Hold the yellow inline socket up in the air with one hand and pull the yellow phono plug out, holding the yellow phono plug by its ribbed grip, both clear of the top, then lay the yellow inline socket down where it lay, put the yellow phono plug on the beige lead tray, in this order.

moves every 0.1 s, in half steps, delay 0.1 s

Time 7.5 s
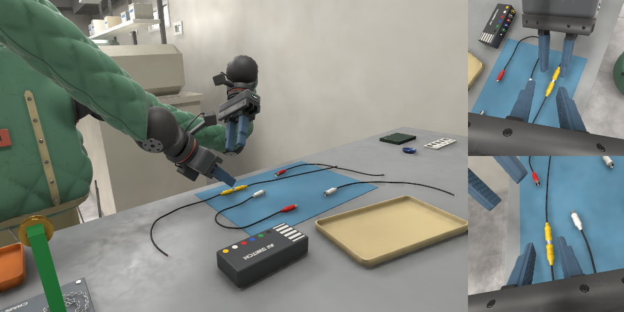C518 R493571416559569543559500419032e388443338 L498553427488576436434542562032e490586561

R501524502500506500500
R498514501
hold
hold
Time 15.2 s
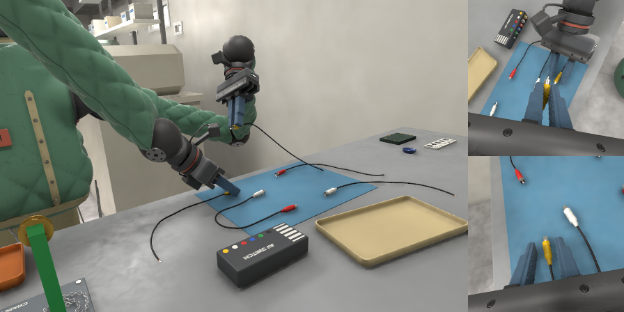C518 R496576416563569536549500413027e394442347 L499541428493576435430542557010e496576562

hold
hold
R492484497 L501480497501496502500
R486466494 L507458496502494504500
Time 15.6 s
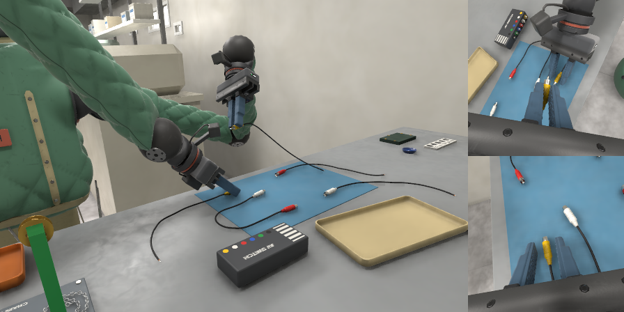C518 R496576416563569536549500413027e394442347 L499541428493576435430542557010e496576562

R475440486 L514426493503488505500
R464422478 L524404490503484510500
R459410472 L538394483504480512500
R459416472 L555402476504480512500
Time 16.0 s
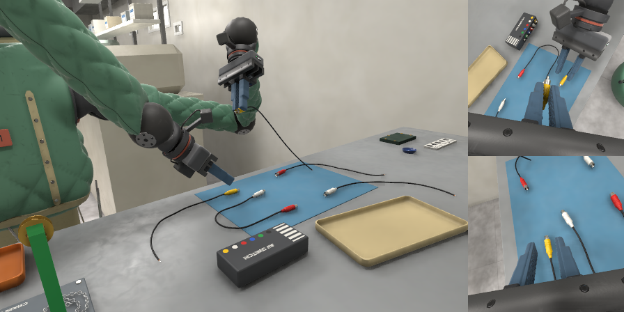C518 R492566414563569536549500413027e385434346 L502528427494577436423537552010e502559562

R468434478 L576414468504480512500
R477458487 L589434463503480510500
R490480494 L601460459503478510500
R496490497 L604478458501478511500
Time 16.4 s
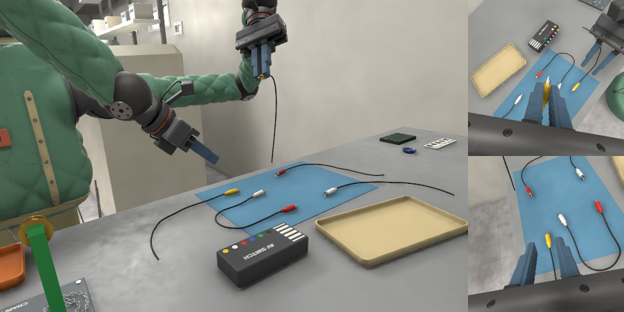C518 R485553409563569536549500413027e372425344 L517511421496579438414529542010e506525565

L605492455501480511500e495364478
R496496502 L607500454503480510500e501372459
L601514448503480510500e507388444
L592528443503478510500e514404432
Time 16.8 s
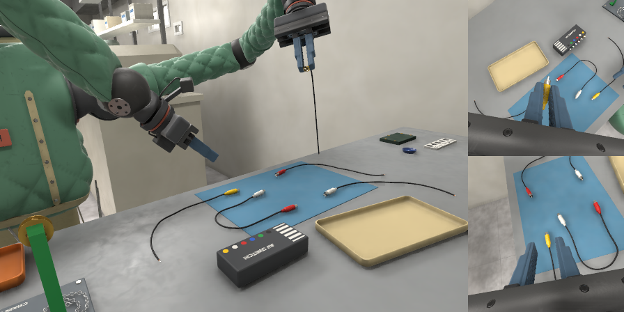C518 R485552409563569536549500413027e371425344 L539509411498580440407520530010e505495561

L578550437503478510500e520424425
L563566434503480510500e525438417
L540584434504480512500e527456416
L523594436504480512500
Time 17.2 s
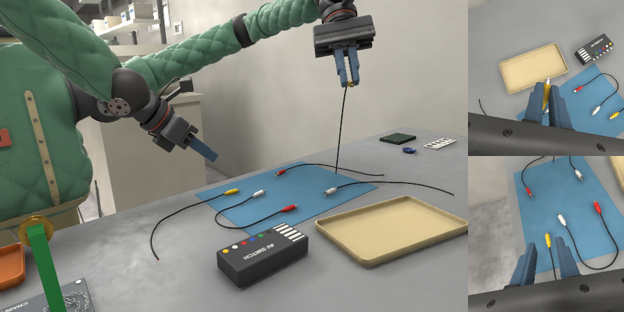C518 R485552409563569536549500413027e371425344 L556518399500581442402512516010e507477547

L509598439503480510500
L501600441503480510500
L497602441503482510500
L497602441502488508500
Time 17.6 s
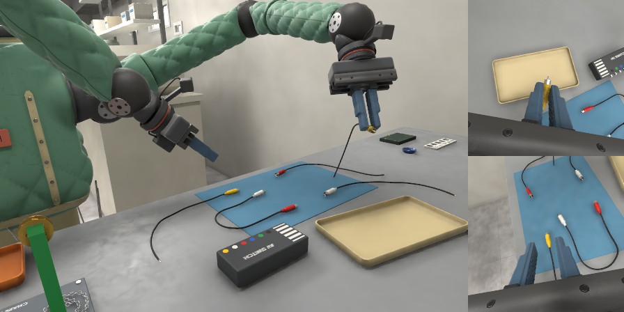C518 R485552409563569536549500413027e371425345 L560538385502583445400503502010e512470531

L498602443502494504500
L498594447
L496574457
L497548472
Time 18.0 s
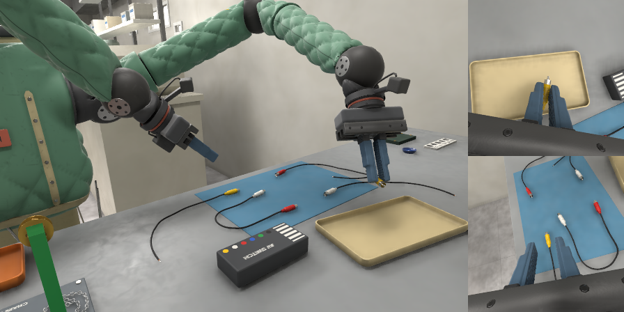C518 R485552409563569536549500413027e371425345 L561558373502584446400500496010e517469515

L496522488
L495506498
hold
hold
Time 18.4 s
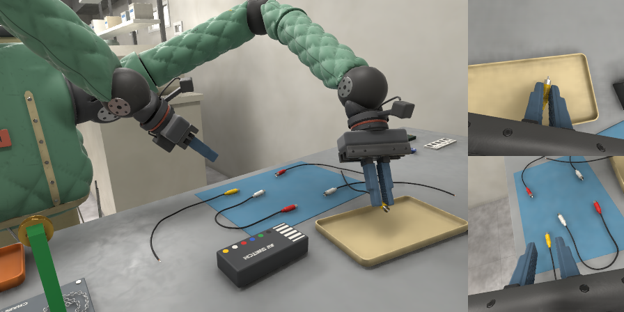C518 R485552409563569536549500413027e371424345 L561565369502584446400500496010e518470509

L499514498500498500500
L500530496
L499542494
L499542494497500499500
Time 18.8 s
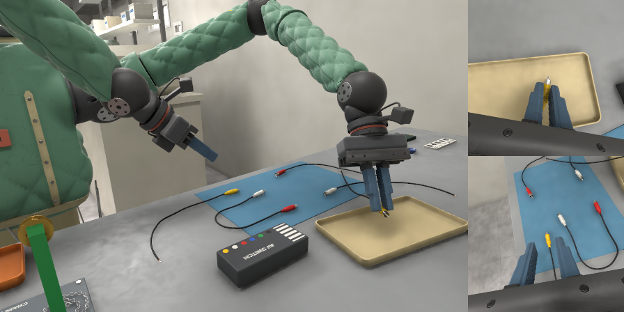C518 R485552409563569536549500413027e371425345 L561568369502584446400500495010e519471508

L498532496
L497520499500500500516
L497508499
Le506506481
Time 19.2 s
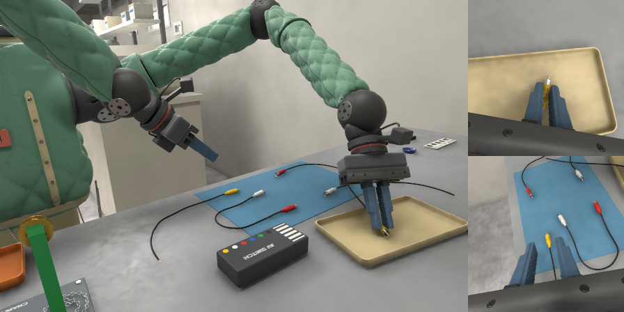C518 R485552409563569536549500413027e371424345 L562576368502584445400500495013e521474506

hold
hold
hold
L496496502
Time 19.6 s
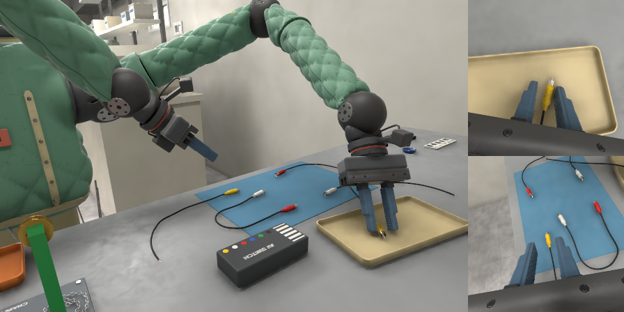C518 R485552409563569536549500413027e371424345 L561576368502584445400500495026e521473504

L496484505
L497468511
L498438521
L496418531
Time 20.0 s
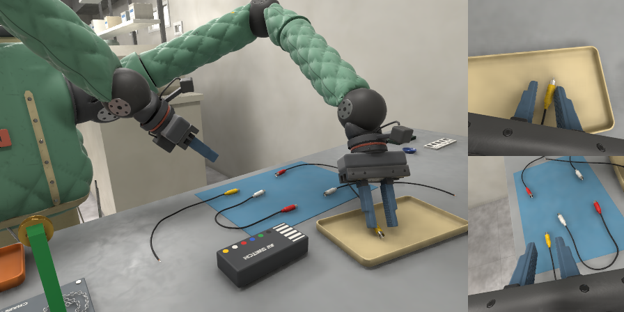C518 R485552409563569536549500413027e371424345 L562574369502584445400500495026e520472506

L495406539
L496412540
L496432531500500500500
L497456520
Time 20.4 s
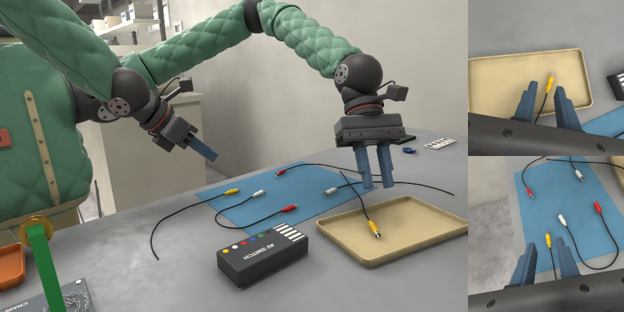C518 R485552409563569536549500413027e371424345 L561557376503584445400500495026e516468518

L497476508
R497498499
hold
hold
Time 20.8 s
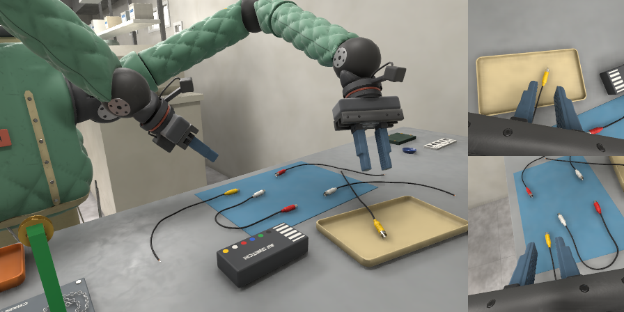C518 R485552409563569536549500413027e371425344 L561552378502584445400500495026e514467521

hold
L496496502
hold
hold
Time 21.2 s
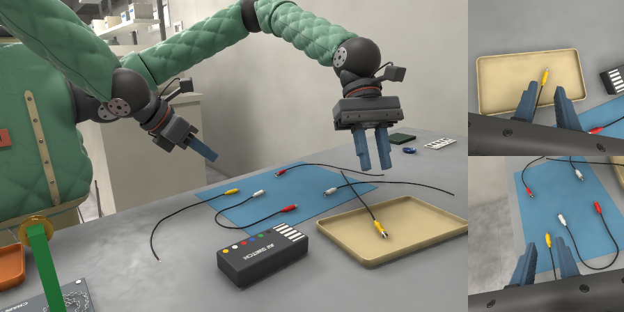C518 R485552409563569536549500413027e371425345 L561552379502584445400500495026e514467521

R498496501
hold
hold
hold
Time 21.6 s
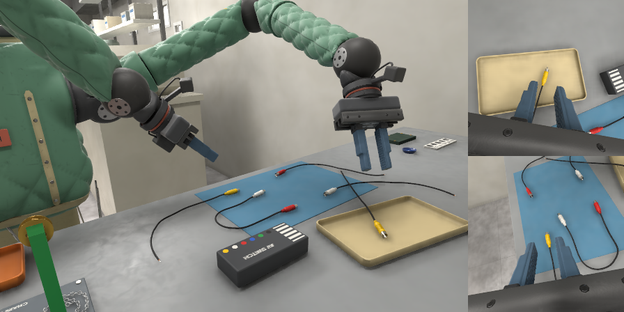C518 R485552409563569536549500413027e371424345 L561552378502584445400500495026e514468521

hold
hold
hold
hold
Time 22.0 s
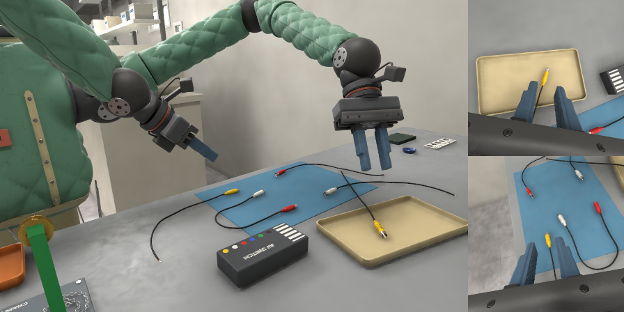C518 R485552409563569536549500413027e371424345 L561552378502584445400500495026e514468521

hold
hold
hold
hold
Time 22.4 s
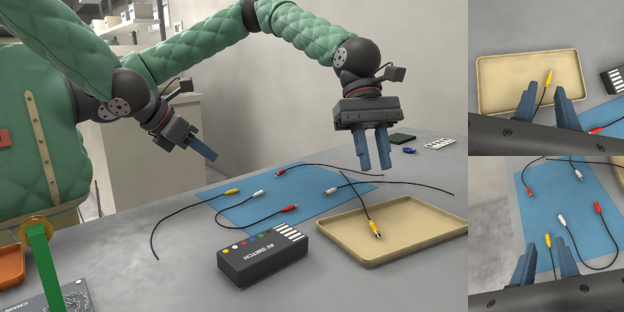C518 R485552409563569536549500413027e371424345 L561552378502584445400500495026e514468521

hold
hold
hold
hold
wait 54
done
